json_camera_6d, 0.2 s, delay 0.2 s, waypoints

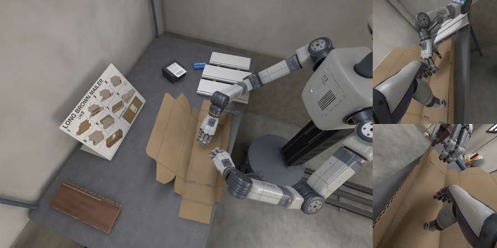R 117 67 1054, -13 50 86, -34 79 -51, 74, tips 16 2 125, 21 88 126, 4 93 125, -12 94 121, -28 93 108. L 162 182 905, -9 32 94, 24 93 -29, 80, tips 15 1 125, 21 -94 125, 4 -94 125, -12 -95 122, -27 -94 107. Base. Camera 982, 0 -50 -86
{"right": {"position": [0.117, 0.067, 1.054], "rotation": [0.931, 0.358, -0.067, -0.340, 0.790, -0.510], "gripper": 0.074, "thumb": [0.016, 0.002, 0.125], "index": [0.021, 0.088, 0.126], "middle": [0.004, 0.093, 0.125], "ring": [-0.012, 0.094, 0.121], "little": [-0.028, 0.093, 0.108]}, "left": {"position": [0.162, 0.182, 0.905], "rotation": [0.966, -0.200, 0.161, 0.240, 0.925, -0.293], "gripper": 0.080, "thumb": [0.015, 0.001, 0.125], "index": [0.021, -0.094, 0.125], "middle": [0.004, -0.094, 0.125], "ring": [-0.012, -0.095, 0.122], "little": [-0.027, -0.094, 0.107]}, "base": [0.000, 0.000, 0.000]}

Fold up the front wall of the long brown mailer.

{"right": {"position": [0.137, 0.027, 1.065], "rotation": [0.699, 0.618, -0.359, -0.712, 0.556, -0.429], "gripper": 0.061, "thumb": [0.015, 0.009, 0.124], "index": [0.021, 0.086, 0.125], "middle": [0.004, 0.089, 0.125], "ring": [-0.012, 0.090, 0.121], "little": [-0.028, 0.091, 0.108]}, "left": {"position": [0.132, 0.198, 0.931], "rotation": [0.996, 0.085, -0.041, -0.094, 0.884, -0.459], "gripper": 0.080, "thumb": [0.015, 0.001, 0.125], "index": [0.021, -0.094, 0.125], "middle": [0.004, -0.094, 0.125], "ring": [-0.012, -0.095, 0.122], "little": [-0.027, -0.096, 0.107]}, "base": [0.000, 0.000, 0.000]}
